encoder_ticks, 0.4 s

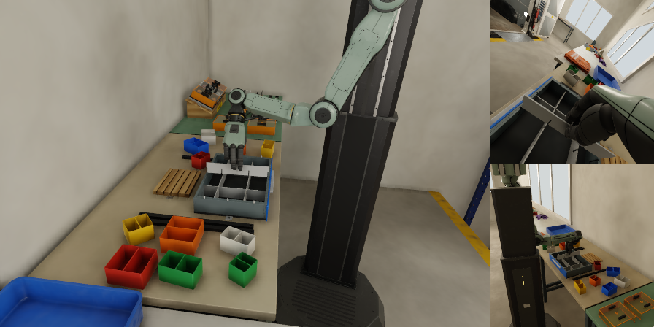R joints 92 13 83 39 -106 -97, 190 -417 117, 4 3 -100, 97 23 5, 0, tips 19 49 149, 30 65 150, 8 66 150, -13 52 68. Torso joints 832. Base. Camera 1214 -26 653, -85 -30 -43, -35 94 4
3091,2197,2998,2497,847,946,0,19,49,149,30,65,150,8,66,150,-13,52,68,832,0,0,2048

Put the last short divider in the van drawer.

3053,2191,3006,2420,873,978,0,21,67,143,28,55,147,7,58,146,-13,52,68,832,0,0,2048
